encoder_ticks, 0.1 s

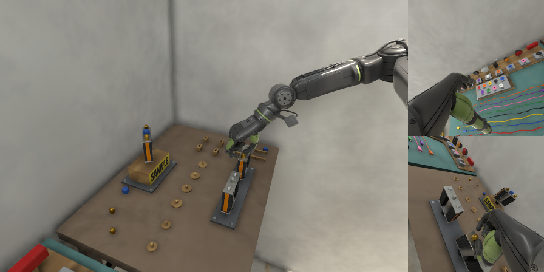R joints 55 106 -77 113 103 -31 -20, 358 -471 108, 0 -1 -100, 94 33 0, 8, tips 6 31 106, 17 65 108, 6 43 74, -10 40 66, -22 39 59. L joints 85 55 -43 98 69 -103 31, 513 319 382, 0 0 -100, -100 0 0, 96, tips 15 12 123, 21 -106 124, 4 -106 125, -13 -107 122, -28 -104 102. Torso joints 438. Base. Camera 401 137 547, 10 -85 -52, -99 -14 3
2674,3251,1176,3328,3219,1691,1817,8,6,31,106,17,65,108,6,43,74,-10,40,66,-22,39,59,3020,2669,1563,3158,2828,873,2399,96,15,12,123,21,-106,124,4,-106,125,-13,-107,122,-28,-104,102,438,0,0,2048

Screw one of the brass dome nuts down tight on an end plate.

2677,3253,1173,3338,3238,1681,1789,10,27,29,105,18,65,108,6,43,74,-10,40,66,-21,39,59,3019,2672,1564,3160,2830,873,2399,96,15,12,123,21,-106,124,4,-106,125,-13,-107,122,-28,-104,102,438,0,0,2048
